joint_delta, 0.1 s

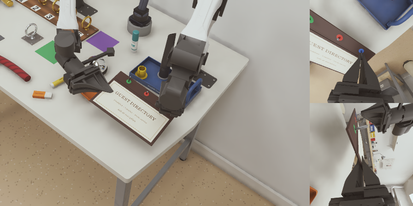R joints 41 45 95 -39 54 83, 418 193 102, 22 96 -15, 3 15 99, 4. L joints -17 15 90 78 84 11, 342 355 114, -2 -12 -99, -47 88 -10, 4. Camera 974 633 884, -59 -29 -75, -58 81 13

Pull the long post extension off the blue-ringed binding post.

R500500500500499501496 L470486520500503727496
